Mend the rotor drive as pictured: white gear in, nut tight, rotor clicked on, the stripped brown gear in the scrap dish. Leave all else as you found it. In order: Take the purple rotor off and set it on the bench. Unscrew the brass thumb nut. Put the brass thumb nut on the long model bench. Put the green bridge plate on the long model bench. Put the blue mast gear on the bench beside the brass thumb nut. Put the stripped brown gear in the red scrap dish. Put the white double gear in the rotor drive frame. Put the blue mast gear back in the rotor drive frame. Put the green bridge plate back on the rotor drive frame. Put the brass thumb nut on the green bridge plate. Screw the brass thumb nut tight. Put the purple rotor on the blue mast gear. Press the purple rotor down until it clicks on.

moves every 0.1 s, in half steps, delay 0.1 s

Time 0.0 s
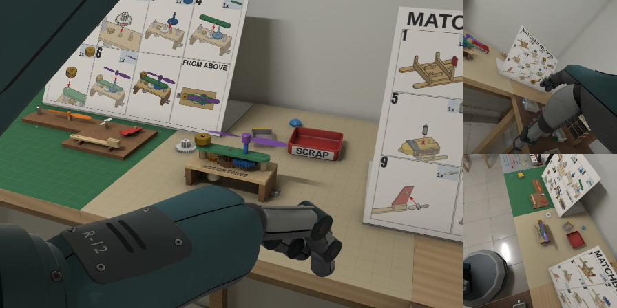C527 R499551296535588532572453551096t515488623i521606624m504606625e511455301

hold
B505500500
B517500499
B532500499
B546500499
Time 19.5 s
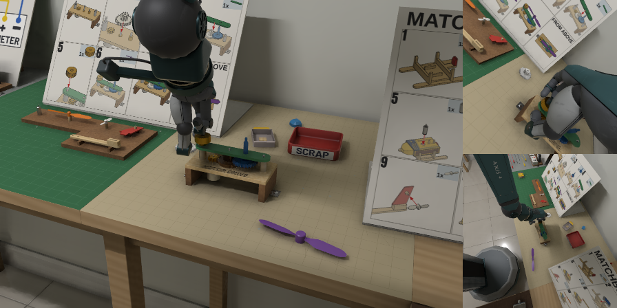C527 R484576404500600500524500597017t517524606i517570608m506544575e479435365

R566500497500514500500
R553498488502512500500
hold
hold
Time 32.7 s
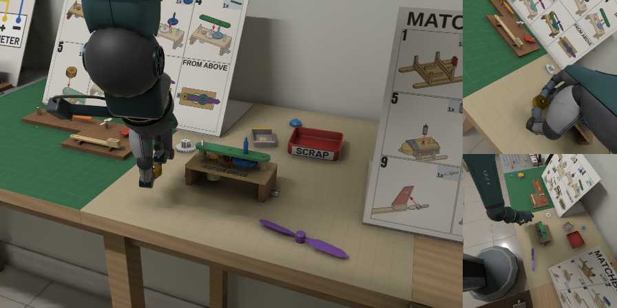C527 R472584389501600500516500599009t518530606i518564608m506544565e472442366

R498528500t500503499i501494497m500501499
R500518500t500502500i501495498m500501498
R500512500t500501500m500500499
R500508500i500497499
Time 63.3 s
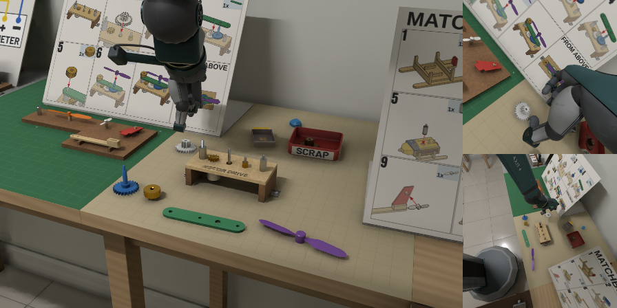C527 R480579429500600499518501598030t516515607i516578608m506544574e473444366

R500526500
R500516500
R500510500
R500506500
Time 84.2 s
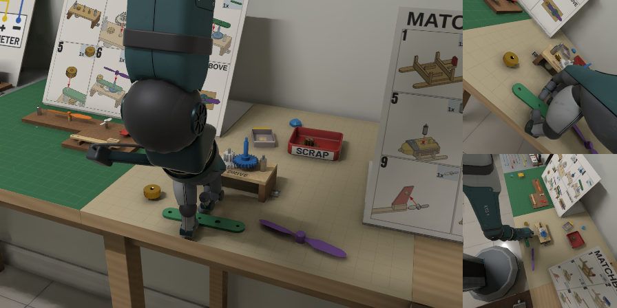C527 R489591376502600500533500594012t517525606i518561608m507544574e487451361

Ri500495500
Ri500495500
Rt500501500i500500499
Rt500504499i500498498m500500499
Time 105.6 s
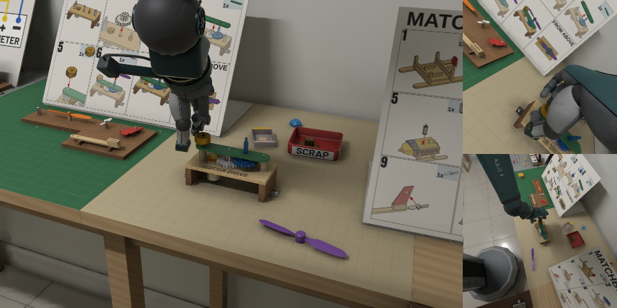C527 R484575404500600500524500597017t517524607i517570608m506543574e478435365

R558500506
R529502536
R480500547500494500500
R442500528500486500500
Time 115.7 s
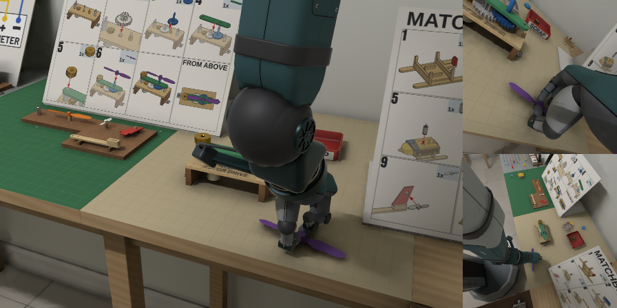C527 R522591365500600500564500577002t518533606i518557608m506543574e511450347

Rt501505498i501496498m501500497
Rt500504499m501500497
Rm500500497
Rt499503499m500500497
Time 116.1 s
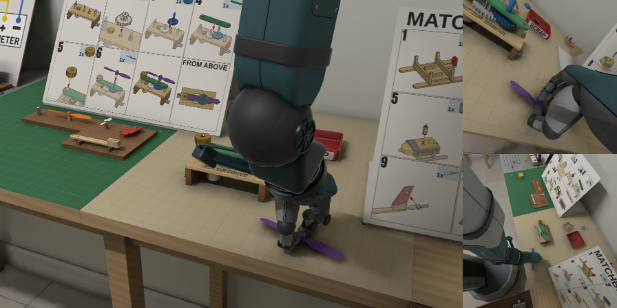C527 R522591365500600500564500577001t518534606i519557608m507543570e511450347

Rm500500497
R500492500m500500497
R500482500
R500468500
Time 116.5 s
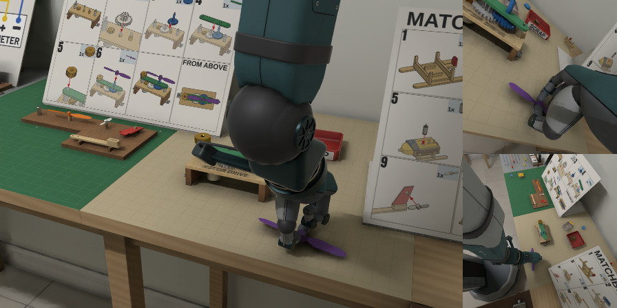C527 R522589365500600500564500577001t517534606i519557608m506543566e512450347

R500454500m500501499
R500426500
R500408502
R493416513500496500500t501503498m500501499
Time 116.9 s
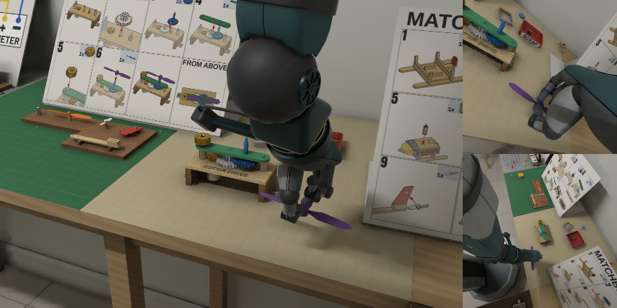C527 R522577365500600500564500577002t517534606i519557608m506544565e512440348

R484440531500490500500t501504498
R472468556500484500500m500501499
R460488575500480500500i500495497m500500499
R453498591500478502500
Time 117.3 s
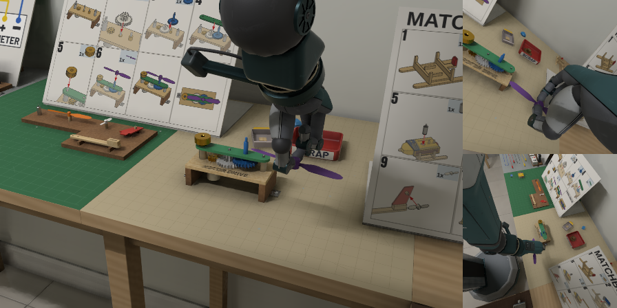C527 R518567373500600500558500582002t518534606i519557608m506545564e508426350

R448500596500478502500
R453504587500480500500t500503499
R460508571500484500500t500504498
R472508552500490500500
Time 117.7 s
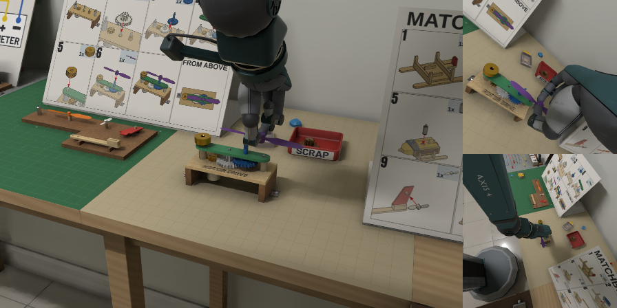C527 R508567391500600500545500589002t518534606i518557608m506545563e497426357

R479506534502494500500t500503499i501496498
R486504519502496500500
Rt500501499i501497498m500500502
Rm500499503
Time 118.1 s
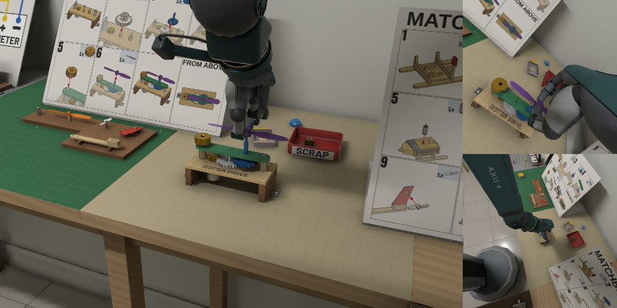C527 R505568397500600500541500591002t518534606i519557608m506545563e492428360

Rm500499504
hold
R500504500504500498500
R500508500506500496500
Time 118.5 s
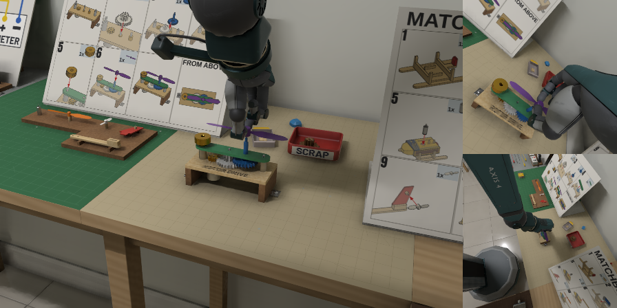C527 R505568397500600501541499591002t518534606i519557608m506544567e492428360

R502512500
R502512500
hold
hold
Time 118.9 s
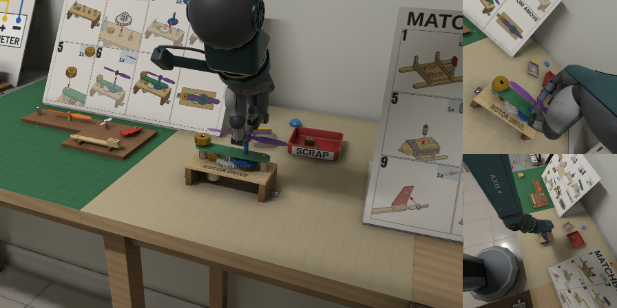C527 R505571398501600503541497591002t518534606i519557608m506544567e492431360

hold
hold
Rt500501500i500498500
Rt500501500i500499500
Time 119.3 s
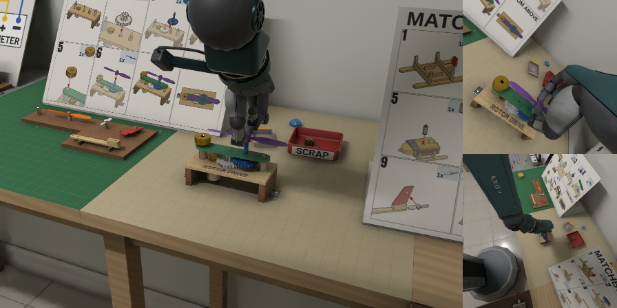C527 R505571398501600503541497591002t518534606i519557608m506544567e492431360

Rt500498500i500502500
Rt500495500i500505499
Rt499493500i499509499m500500502
Rm500500504
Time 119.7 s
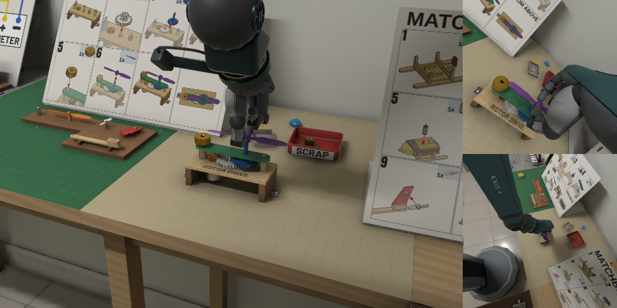C527 R505571398501600503541497591006t518531606i519560608m506544567e492431360

Rt500499500i499504500m500500505
Rt500501500m500500504
R500498500m500500503
R500492500
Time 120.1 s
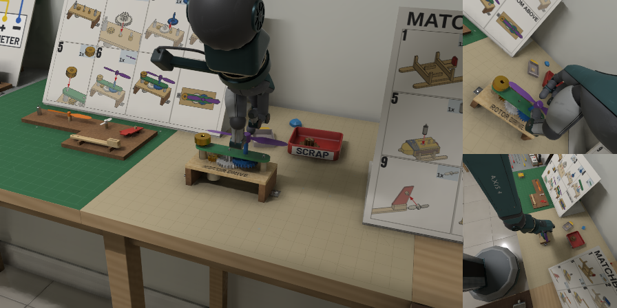C527 R505571398501600503541497591012t517528606i518566608m506544573e492431360

R500486500
R500478498
R498480494
R497488486498502502500
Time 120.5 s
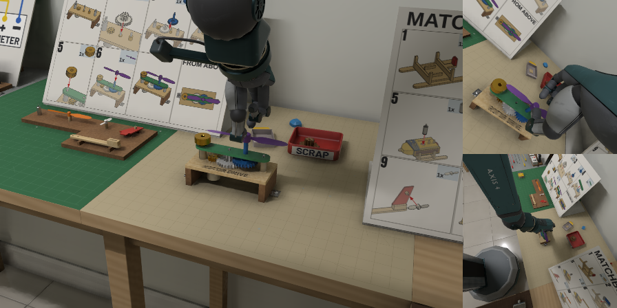C527 R505567397502600503541496591012t517528606i518566608m506544574e492429360

R495498482496502502500
R495500482496500502500
R497506486496500502500
R501516492
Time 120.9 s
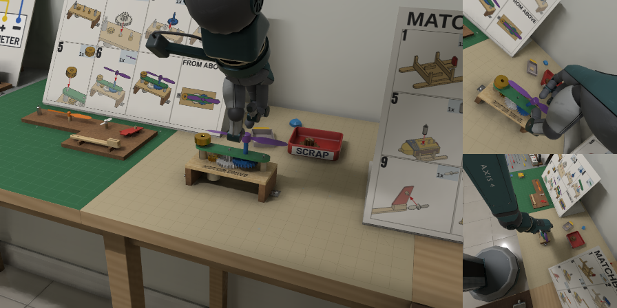C527 R504567394500600501541499591012t517528606i518566608m506544574e493426359

R500520498
R500518500
R500514498
R500514496
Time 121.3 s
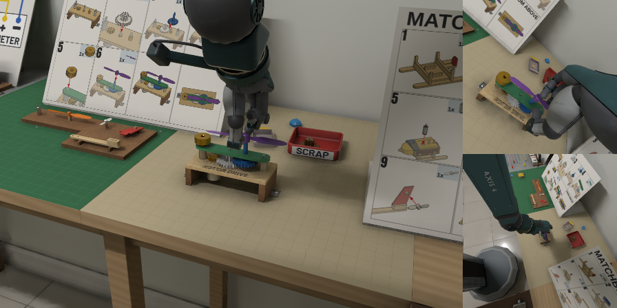C527 R504569393500600501542499591011t517528606i518565606m506544574e493429360

Ri499501503
R498512496
Ri499502504
R498512496i499502505
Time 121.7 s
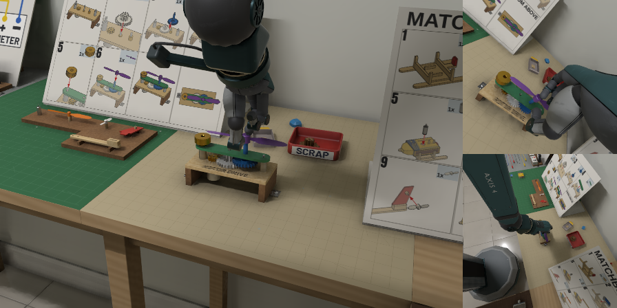C527 R504569394500600501542499591010t517528606i518564605m506544574e493429360

hold
R498502496i499503505
R498486494
R497462486t499490500i497517503
R491438467t498486502i497518501
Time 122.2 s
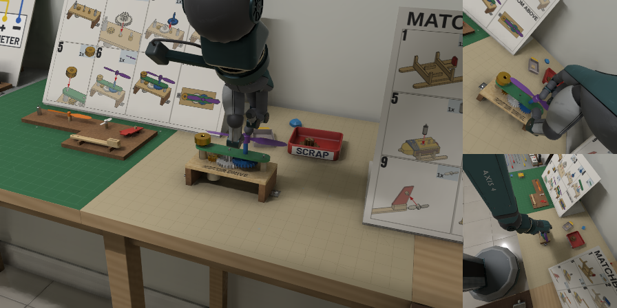C527 R504568393500600501542499591011t517528606i517566610m506544574e493428360

R484430445500502500500i499511499
R477438430i500502498
R479454432
R482468446498502500500
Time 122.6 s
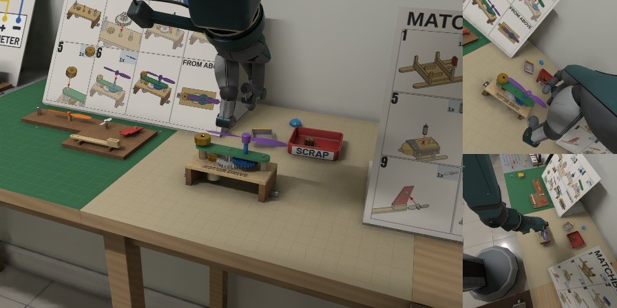C527 R501555383500600501542499591032t515515608i515581610m506544574e493415357

R489482467i500499500
hold
hold
R500500500
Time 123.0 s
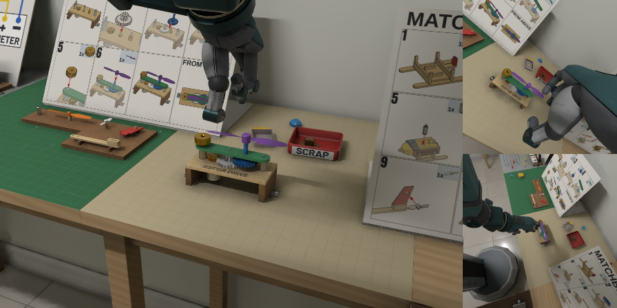C527 R498551375500600500543500590032t515514608i516579609m506544574e493410356

hold
hold
hold
hold
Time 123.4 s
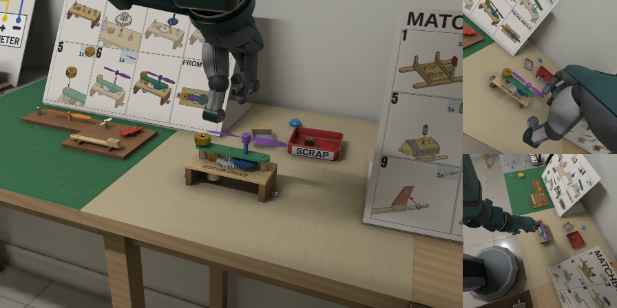C527 R498551375500600500543500590032t515514608i516579609m506544574e493410356

hold
hold
hold
hold
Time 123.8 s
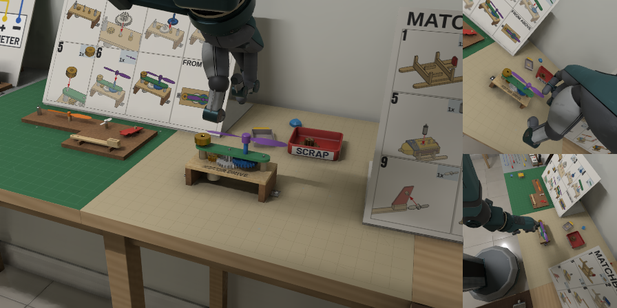C527 R498551375500600500543500590032t515514608i516579609m506544574e493410356

done
